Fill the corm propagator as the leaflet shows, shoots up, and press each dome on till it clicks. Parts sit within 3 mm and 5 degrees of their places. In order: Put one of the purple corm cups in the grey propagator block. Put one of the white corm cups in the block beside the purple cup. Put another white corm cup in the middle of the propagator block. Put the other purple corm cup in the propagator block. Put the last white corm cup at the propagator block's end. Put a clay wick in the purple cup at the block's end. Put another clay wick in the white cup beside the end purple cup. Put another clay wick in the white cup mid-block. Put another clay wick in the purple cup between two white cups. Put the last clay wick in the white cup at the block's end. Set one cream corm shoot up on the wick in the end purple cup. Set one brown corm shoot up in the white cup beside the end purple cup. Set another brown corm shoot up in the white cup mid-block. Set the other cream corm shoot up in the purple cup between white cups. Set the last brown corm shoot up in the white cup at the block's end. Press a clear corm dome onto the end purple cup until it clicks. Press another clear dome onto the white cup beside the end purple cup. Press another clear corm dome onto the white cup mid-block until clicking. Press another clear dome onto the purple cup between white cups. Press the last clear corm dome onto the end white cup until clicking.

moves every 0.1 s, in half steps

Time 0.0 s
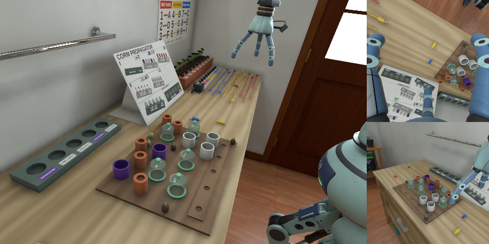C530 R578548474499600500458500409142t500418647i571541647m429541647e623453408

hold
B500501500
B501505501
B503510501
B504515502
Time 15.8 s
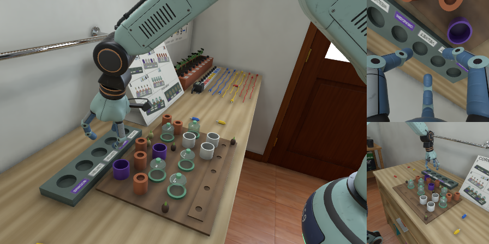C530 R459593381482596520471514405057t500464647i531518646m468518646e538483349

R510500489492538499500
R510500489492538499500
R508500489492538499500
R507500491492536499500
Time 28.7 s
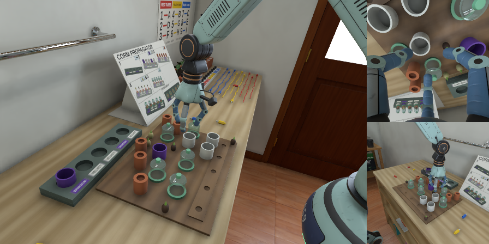C530 R516597415499600499403499474057t500464647i532519647m468518646e559473371

R527516520
R513516510
hold
hold
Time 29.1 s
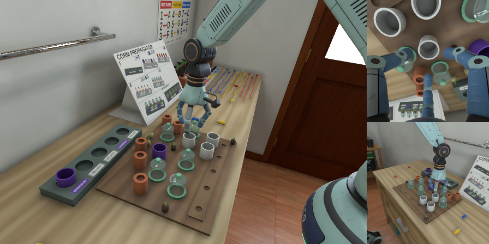C530 R518599417500600499403500475057t500464647i532519647m469518646e560475374

hold
R503516494
R505536491
R505546493
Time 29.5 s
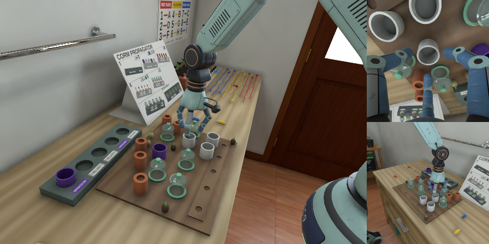C530 R519604416500600500403500475057t500464647i532519647m468518646e558476374

R503544496
R500536498
R500526498
R500514500
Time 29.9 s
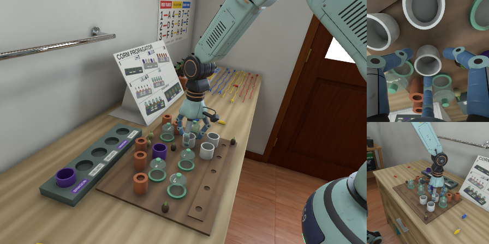C530 R519611416500600500403500475057t500464647i532519647m468518646e556480377

hold
R500500500
hold
Rt500505500i496497500m504498500
hold
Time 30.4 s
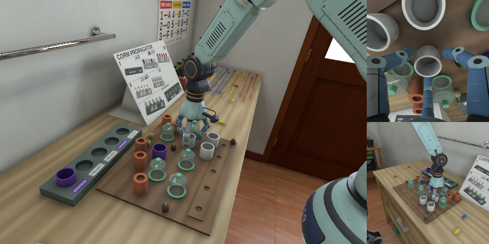C530 R519611416500600500403500475056t500465647i531518647m469518646e556481377

Rt500505500i496497500m504497500
Rt500505500i496498500m504497500
Rt500505500i496498500m504498500
Rt500505500i496498500m504498500
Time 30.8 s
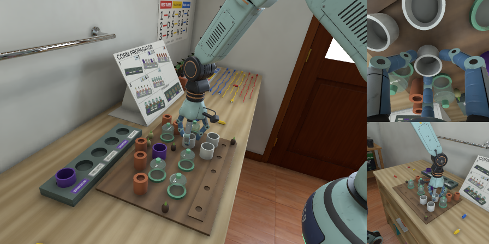C530 R519611416500600500403500475043t500471647i526515647m474515647e556481377

Rt500499500i496498500m499500500
Rt500503499i496498499m503497499
Rt500506498i493496497m508495497
Rt500510496i490494495m513493495
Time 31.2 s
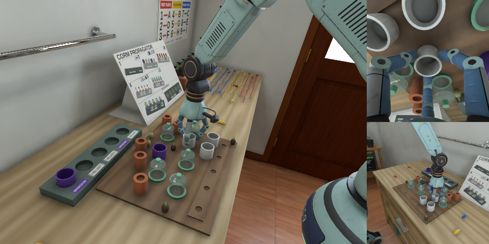C530 R519611416500600500403500475041t500472647i524514646m474515646e556481377

R500498500i490494496
R500482500t500509497
R500464500m511493496
R500444500
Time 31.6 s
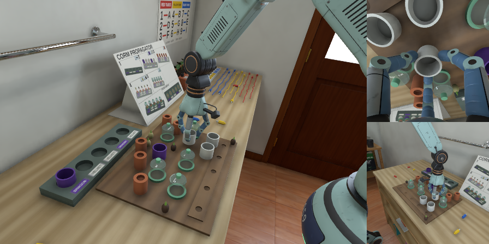C530 R519606416500600500403500475040t500472646i524514646m475515646e557478376

R496430497
R481432491500496500500
R464446482500492500500
R440464469500488500500
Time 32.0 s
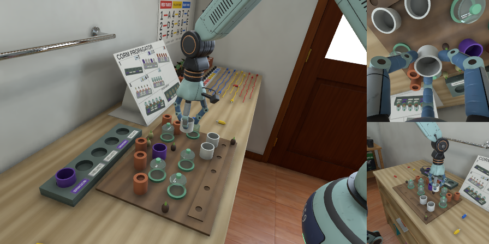C530 R514593413500600500404500471040t500472646i524514646m475515646e560472370

R419476457500486500500
R408488452500486500500
R408496452500486500500
R408500450500486500500
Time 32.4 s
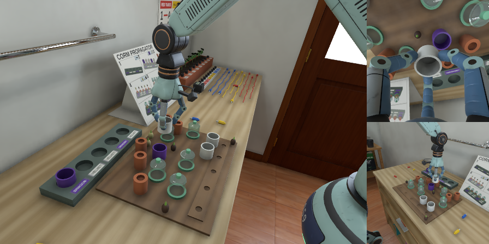C530 R495590403501600500408501461040t500472646i524514646m475515646e553475365

R406500449500486502500
R406500449500486502500
R408500452500486502500
R406502449500484500500
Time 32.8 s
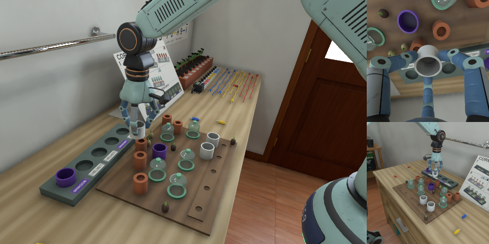C530 R475590392500600500412501452040t500472646i524514646m475515646e543483360

R406502449500484500500
R406502449500486502500
R408502452500486502500
R414508453500486502500
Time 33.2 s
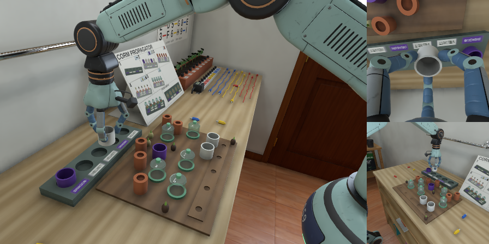C530 R455591381501600500418501442040t500472646i524514646m475515646e532496355

R416516455500486502500m510492496
R434528466500486502500
R455536477500488502500
R475534488500492502500
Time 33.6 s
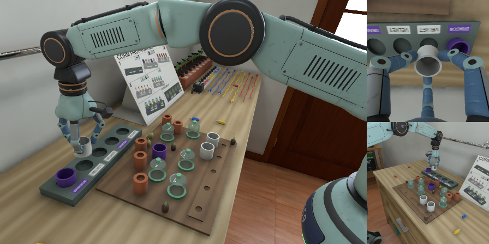C530 R442597374500600500424501435040t500472646i524514646m474514646e524514352

R490530497
R500516500
hold
hold
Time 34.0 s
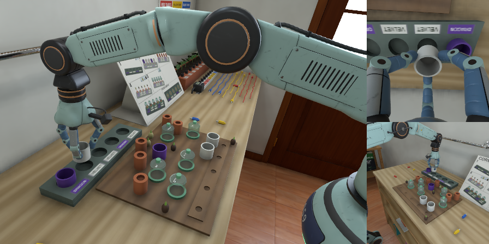C530 R442600374500600500425500434040t500472646i524514646m474514646e523517352

hold
R502512500
R506524501
R506530501
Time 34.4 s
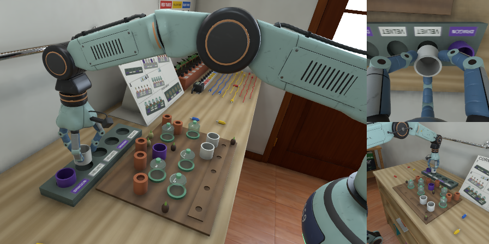C530 R442603374500600500425500434040t500472646i524514646m474514646e523517352

R502530500
R500528500
R500524500
R500518500
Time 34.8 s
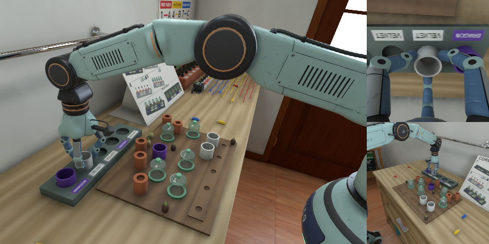C530 R442609374500600500425500434040t500472646i524514646m474514646e523520352

R500514500
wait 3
Rt500504498i495497498m506496498
Rt500501500i499500500m501500500
Rt500498500i502501500m498501500
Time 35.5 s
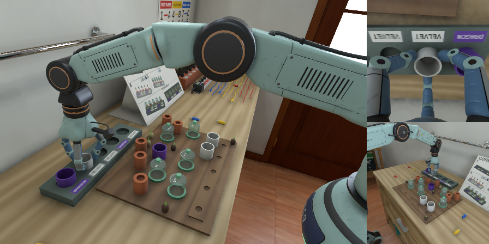C530 R442610374500600500425500434042t500471646i525514646m474515646e522521352

Rt500496500i504502500m496502500
Rt500493500i506504500m494503500
Rt500493500m495503500
Rt500496500m498502500
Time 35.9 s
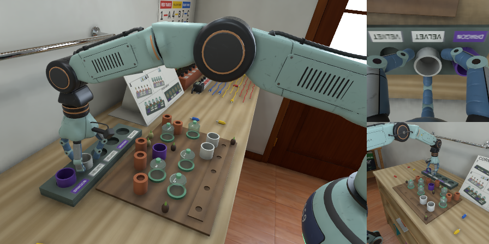C530 R442610374500600500425500434054t500465646i530517646m469518647e522521352

hold
R500490500i501500500
R500472500
R506454501
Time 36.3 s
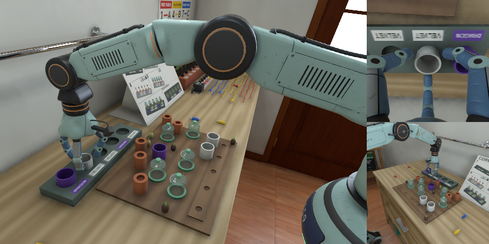C530 R442608374500600500425500434057t500464646i531518646m468519647e523520352

R516442504
R539444512
R567458522498504498500
R591470528498506498500
